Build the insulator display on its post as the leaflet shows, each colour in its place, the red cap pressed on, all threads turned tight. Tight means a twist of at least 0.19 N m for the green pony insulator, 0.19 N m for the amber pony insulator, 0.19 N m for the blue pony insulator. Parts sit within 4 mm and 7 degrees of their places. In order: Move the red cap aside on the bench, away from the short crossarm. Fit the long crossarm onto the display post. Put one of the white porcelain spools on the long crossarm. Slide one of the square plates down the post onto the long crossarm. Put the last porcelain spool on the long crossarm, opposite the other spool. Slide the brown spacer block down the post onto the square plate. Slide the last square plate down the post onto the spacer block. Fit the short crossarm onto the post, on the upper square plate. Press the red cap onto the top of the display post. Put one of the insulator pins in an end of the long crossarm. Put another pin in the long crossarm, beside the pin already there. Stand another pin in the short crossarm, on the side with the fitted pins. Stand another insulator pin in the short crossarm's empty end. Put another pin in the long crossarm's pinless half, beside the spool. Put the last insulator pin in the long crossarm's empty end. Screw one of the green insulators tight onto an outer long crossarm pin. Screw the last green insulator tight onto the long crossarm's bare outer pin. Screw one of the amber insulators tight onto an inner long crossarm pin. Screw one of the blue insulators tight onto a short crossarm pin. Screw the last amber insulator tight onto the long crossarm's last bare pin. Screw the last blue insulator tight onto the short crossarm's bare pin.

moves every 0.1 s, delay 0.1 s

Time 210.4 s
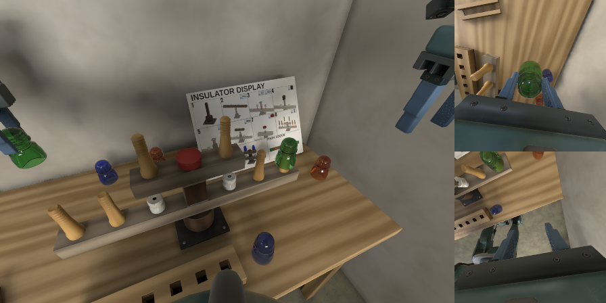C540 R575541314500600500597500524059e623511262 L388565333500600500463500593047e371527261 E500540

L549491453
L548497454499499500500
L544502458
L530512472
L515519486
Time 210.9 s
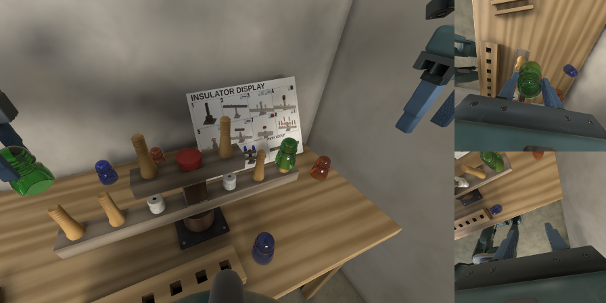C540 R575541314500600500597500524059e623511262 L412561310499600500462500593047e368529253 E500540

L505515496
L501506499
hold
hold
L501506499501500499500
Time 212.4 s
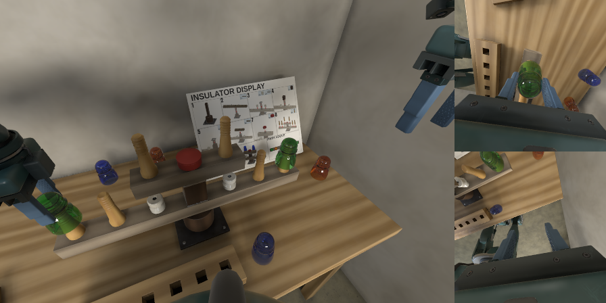C540 R575541314500600500597500524059e623511262 L416583305501600500462500593047e366535248 E500540

L500500500500513500500e501496500
L500500500500527500500
L501500500501540500500
L500500500501549500500
L500500500501554500500
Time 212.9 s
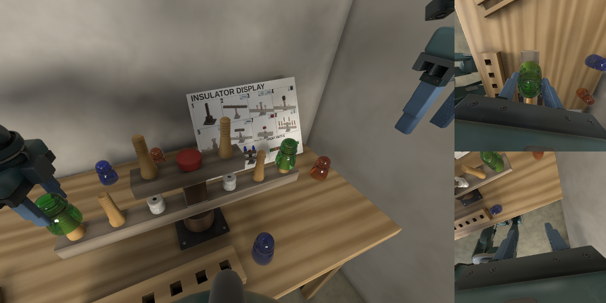C540 R575541314500600500597500524059e623511262 L416584305501600500495500600047e366535248 E500540

L500500500500554500500
L500500500500554500500
L500500499500554500500
L500500499501555500500
L500500499501555500500
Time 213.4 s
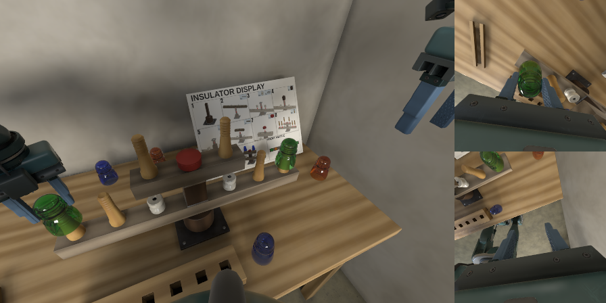C540 R575541314500600500597500524059e623511262 L416584305501600500579499562046e366536248 E500540

L500500499501555500500e501497499
L500500499500554501500
L499500499500554501500
L499500500500554501500
L499500500501555500500
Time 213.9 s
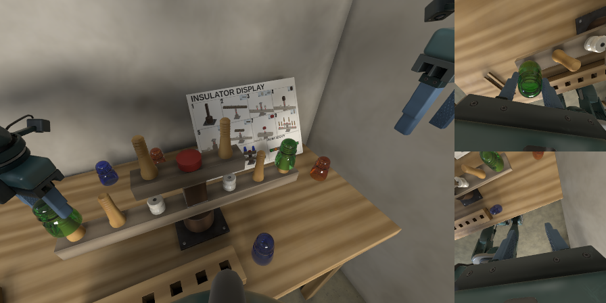C540 R575542314500600500597500524059e623511262 L417584305501600501595499470046e366536248 E500540

L499500500501555501500
L499500500501554501500
L499500500501554501500
L499500500501555501500
L499500499501555501500
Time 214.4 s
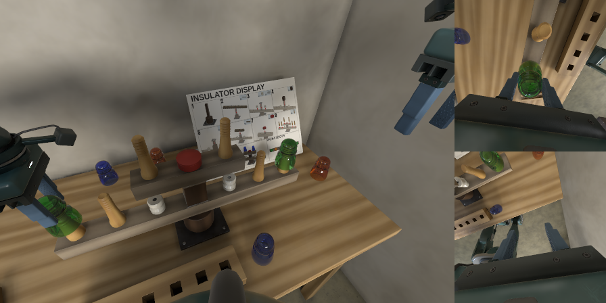C540 R575542314500600500597500524059e623511262 L416585305502600501529500404046e366536248 E500540

Re499500500 L500500499501554501500e500497500
L500500500500554501500
L500500500500554500500
L500500500500555500500
L500500499501555500500
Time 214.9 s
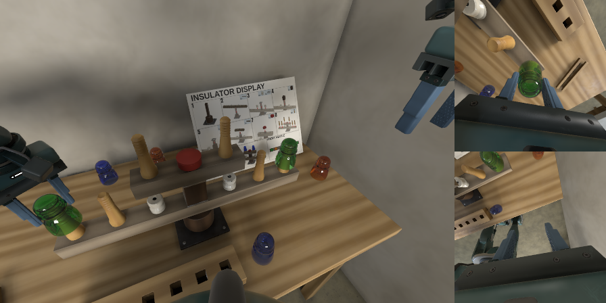C540 R575541314500600500597500524059e623511262 L416584305501600500437501422046e366535248 E500540

L500500499501555500500
L500500499500554500500
L500500500500554500500
L500500500500554500500
L500500500500551500500e500497498
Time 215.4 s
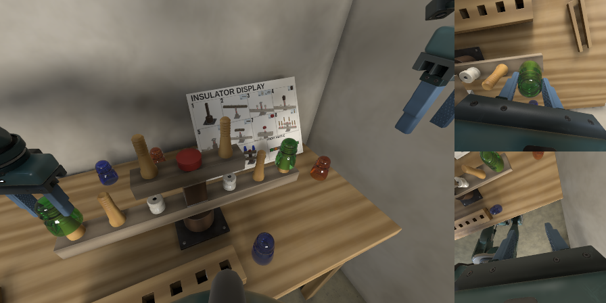C540 R575541314500600500597500524059e623511262 L416585305501600500400501508046e366536248 E500540

L500500499500533500500
L500499499500514500500
hold
L500499500
L500500500500498500510
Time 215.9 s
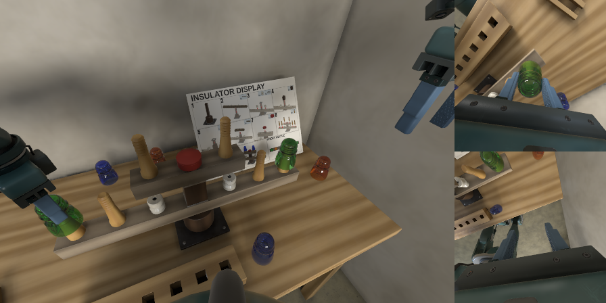C540 R575541314500600500597500524059e623511262 L416585305501600501416500554046e366536248 E500540

L500500500500493500500
L500500500499484500500
L500500500499468500500
L500500500499453500500
L500500500500444500500
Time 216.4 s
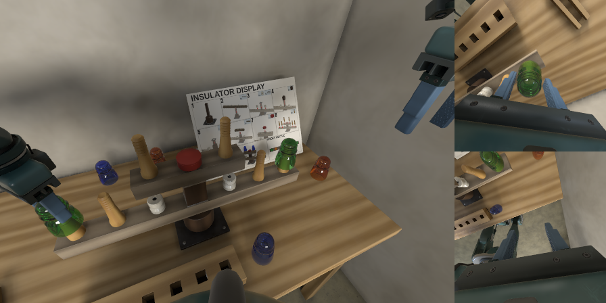C540 R575541314500600500597500524059e623511262 L416585305501600500405501532056e366536248 E500540

L500500500500442500500
L500500500499443500500
L500500500499443500500
L500500500499443500500
L500500500500443500500e501497498
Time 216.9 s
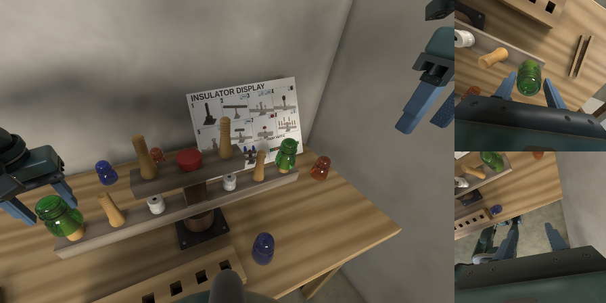C540 R575541314500600500597500524059e623511262 L416585305501600500422501437056e366536248 E500540

L500500500499442500500
L500500500499442500500
L501501500499443500500
L500500500500443500500
L500499500500443500500
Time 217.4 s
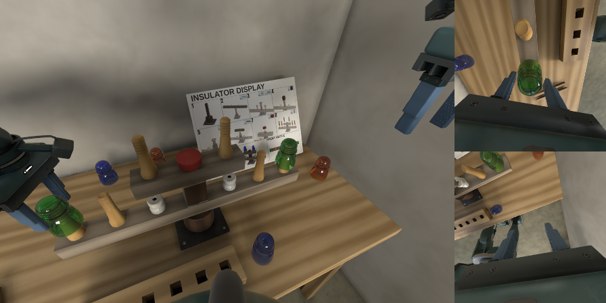C540 R575541314500600500597500524059e623511262 L416585305501600500513500401056e366536248 E500540

L500500500499442500500
L500500500499442500500
L500500500499443500500
L500500500499443500500
L500500500499443500500e501497499
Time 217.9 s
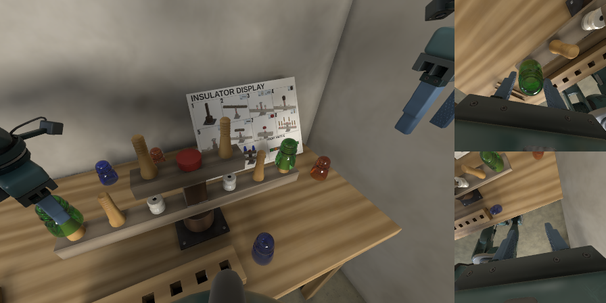C540 R575541314500600500597500524059e623511262 L416585305501600500591499459056e366536248 E500540

L500500500499442500500
L500500500500442500500
L500500500500443500500
L500500500499443500500
L500500500499443500500
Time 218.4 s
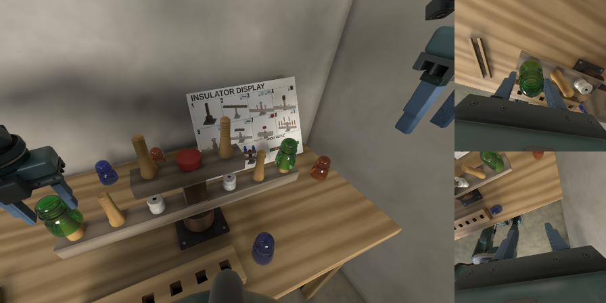C540 R575541314500600500597500524059e623511262 L416585305501600501582499557056e366536248 E500540

L500500500499443500500
L500500500500442500500
L500500500500442500500e501498499
L500500500500443500500
L500500500499447500500
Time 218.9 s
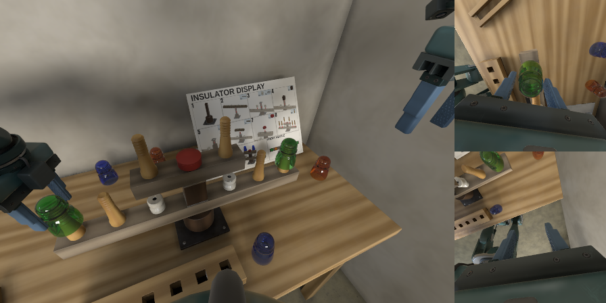C540 R575541314500600500597500524059e623511262 L416585305501600500494500600056e366536248 E500540

L500500500499465500500
L500500500500486500500
hold
hold
L500500500500504500484
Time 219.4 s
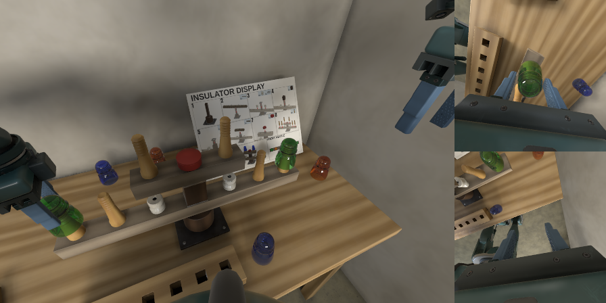C540 R575541314500600500597500524059e623511262 L416585305501600500446500584056e366536248 E500540

L500500500500511500500
L500500500500528500500
L500501500500544500500
L501501500501552500500
L501501499501554500500
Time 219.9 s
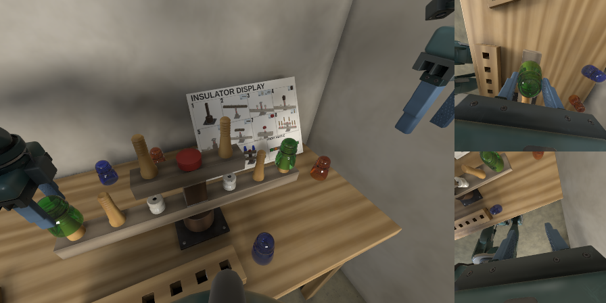C540 R575541314500600500597500524059e623511262 L416585305501600500479500598048e366536248 E500540

L500501499500555500490e501497499
L500501500500554500500
L500501500501554500500
L500501500501554500500
L500501500501554499500
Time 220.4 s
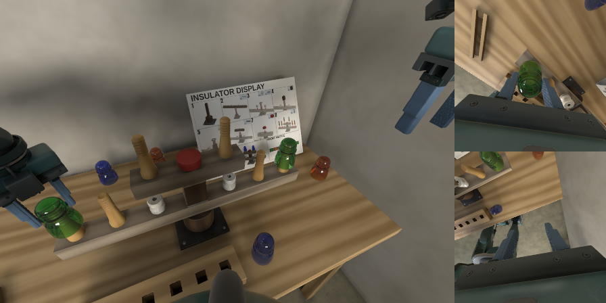C540 R575541314500600500597500524059e623511262 L416585305501600500568499573048e366535248 E500540

L500501500500554500500
L500501499500554500500
L500501499500554500500
L500501499500554500500
L500501499500555500500
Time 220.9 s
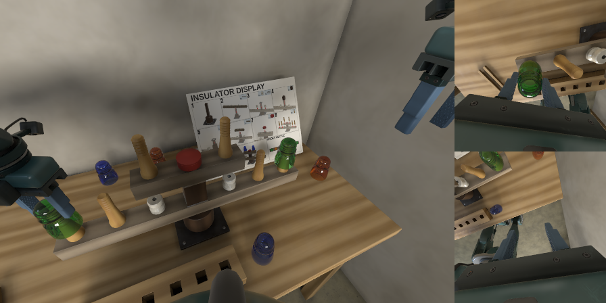C540 R575541314500600500597500524059e623511262 L417585305501600500599499486047e366536248 E500540

L499501499500555500500e500498498
L499501500500554500500
L499501500500554500500
L500501500501554500500
L499501499501554500500
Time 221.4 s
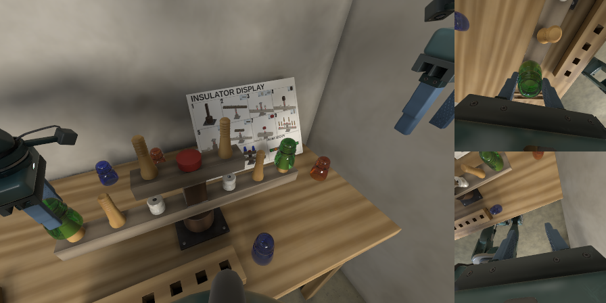C540 R575542314500600500597500524059e623511262 L417586305501600500544500410047e366536248 E500540

L499501500500554500500
L499501500500554500500
L500501500500554500500
L500501499501554500500
Re499500500 L500501499501555501500e500497500
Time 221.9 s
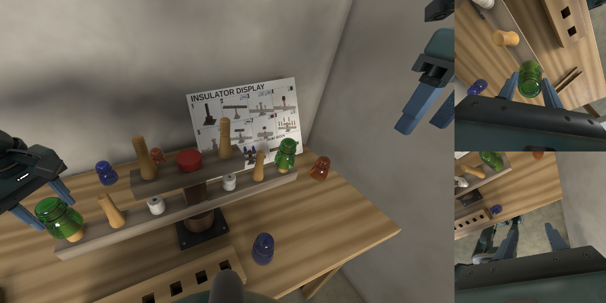C540 R575542314500600500597500524059e623511262 L417586304502600501452501412047e366537248 E500540

L500501500500555501500
L499501500500554500500
L499501500500554500500
L499501499501554500500
L500501500501554501500
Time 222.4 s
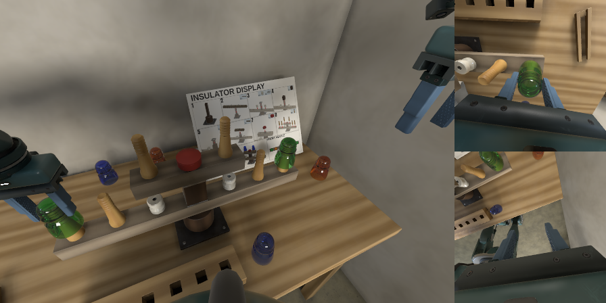C540 R575541314500600500597500524059e623510262 L417586304502600501401502490047e366536248 E500540

L500501500500550501500
L500500500500533500500
hold
L500500500500502500500
hold
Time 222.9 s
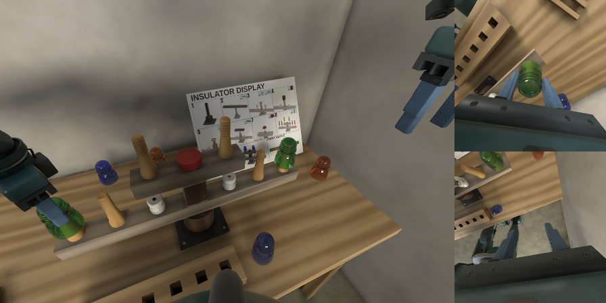C540 R575541314500600500597500524059e623510262 L417586304502600500416501555047e366537248 E500540

L500500500500499500510
L500500500500493500509
L500500500500484500500
L500500500500468500500
L500500500499453500500
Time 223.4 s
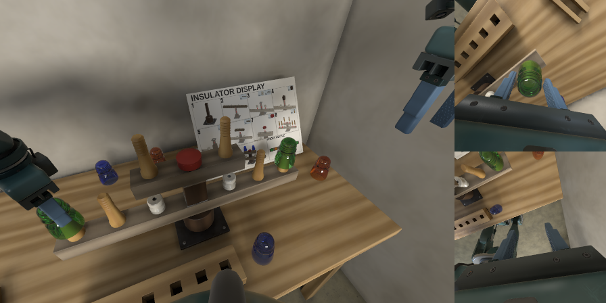C540 R575541314500600500597500524059e623510262 L417586304501600500411501545056e366537248 E500540

L500500500499445500500e501497501
L500500500499443500500
L500500500499442500500
L500501500499442500500
L500500500499442501500
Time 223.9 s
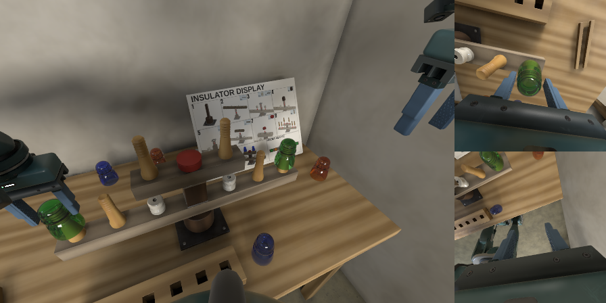C540 R575542314500600500597500524059e623511262 L417587304502600500410502456056e366537248 E500540

L500500500499443501500
L500500500499443500500
L500500500500443500500
Re499500500 L500500500500442500500e500497499
L500500500499442500500
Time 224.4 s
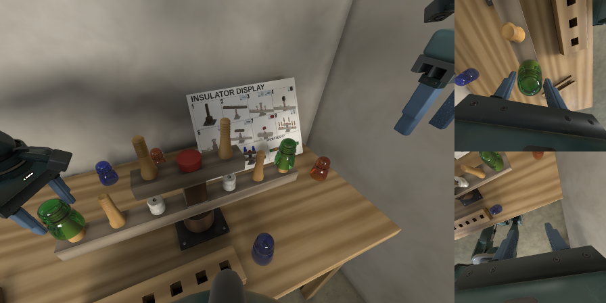C540 R575542314500600500597500524059e623511262 L417587304501600500491500400056e366537248 E500540

L500499501499443500500
L500500500499443500500
L500500500500443500500
L500500500500442500500
L500500500499442500500
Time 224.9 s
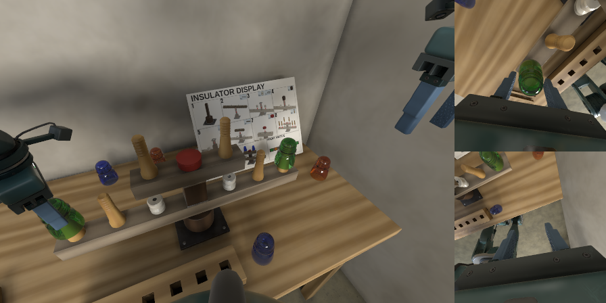C540 R575541314500600500597500524059e623510262 L417586304501600500581500441056e366536248 E500540

L500500500499443500500
L500501500499443500500
L500500500500443500500e500498498
L500500500500442500500
L500500500500442500500
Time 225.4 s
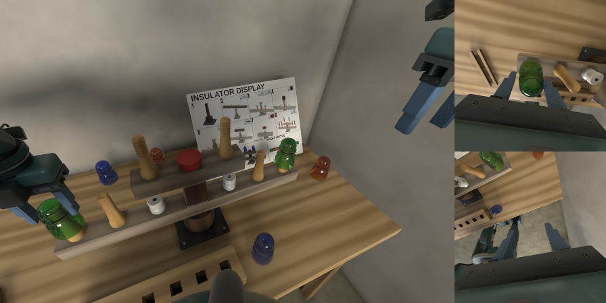C540 R575542314500600500597500524059e623510262 L417587304501600500592499538056e366537248 E500540

L500501500499443500500
L500500500499443499500
L500500500499442499500
L500500500499442500500
L500500500499443501500e501497499
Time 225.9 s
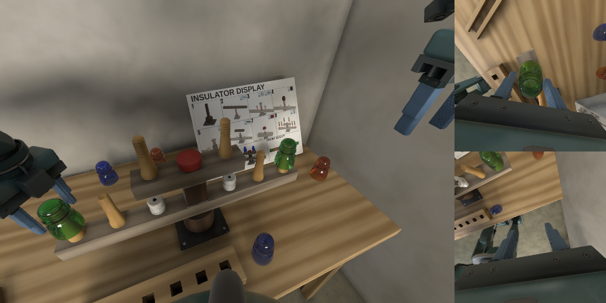C540 R575542314500600500597500524059e623511262 L417587304502600500515500599056e366537248 E500540

L500500500500447500500
L500499500500465500500
hold
hold
hold
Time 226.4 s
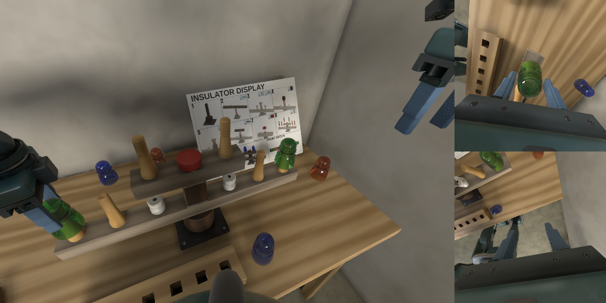C540 R575542314500600500597500524059e623510262 L417587304501600500446501584056e366536248 E500540

L500500500500504500484
L500500500500511500500
L500500500501528500500
L500501500501544500500
L500501500501552500500
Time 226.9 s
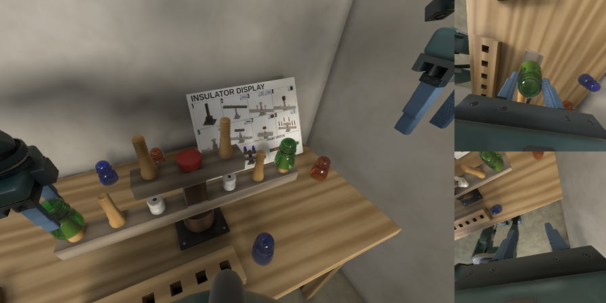C540 R575542314500600500597500524059e623510262 L417587304501600500463500593048e366536248 E500540

L500501500501554500500
L500501500501554500490
L500501500501554500500
L500501500501554500500
Re500500499 L500501500501554500500e500497500
